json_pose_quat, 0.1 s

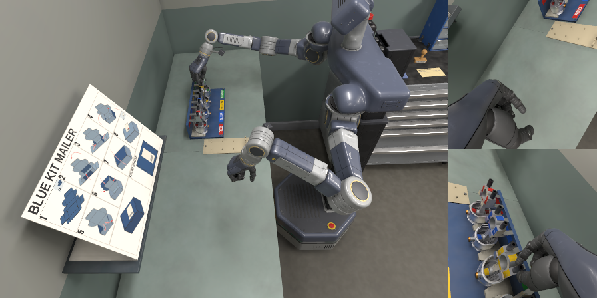R 647 -298 157, 3 3 -100, 70 71 5, 0, tips 7 37 124, 20 57 125, 6 44 74, -10 41 66, -22 40 59. L 419 372 241, -24 11 -96, -88 40 26, 12, tips 15 -27 124, 15 -65 125, 7 -43 74, -10 -40 66, -22 -39 60. Base. Camera 408 928 1074, 9 -64 -77, -100 -3 -9
{"right": {"position": [0.647, -0.298, 0.157], "rotation": [0.010, 0.378, 0.926, 0.021], "gripper": 0.000, "thumb": [0.007, 0.037, 0.124], "index": [0.020, 0.057, 0.125], "middle": [0.006, 0.044, 0.074], "ring": [-0.010, 0.041, 0.066], "little": [-0.022, 0.040, 0.059]}, "left": {"position": [0.419, 0.372, 0.241], "rotation": [0.073, 0.535, -0.834, -0.111], "gripper": 0.012, "thumb": [0.015, -0.027, 0.124], "index": [0.015, -0.065, 0.125], "middle": [0.007, -0.043, 0.074], "ring": [-0.010, -0.040, 0.066], "little": [-0.022, -0.039, 0.060]}, "base": [0.000, 0.000, 0.000]}

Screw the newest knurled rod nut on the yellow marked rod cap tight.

{"right": {"position": [0.648, -0.298, 0.157], "rotation": [0.010, 0.379, 0.925, 0.021], "thumb": [0.017, 0.042, 0.123], "index": [0.017, 0.052, 0.123], "middle": [0.006, 0.044, 0.073], "ring": [-0.010, 0.041, 0.065], "little": [-0.021, 0.040, 0.059]}, "left": {"index": [0.015, -0.066, 0.125], "middle": [0.006, -0.043, 0.074], "little": [-0.021, -0.039, 0.060]}}
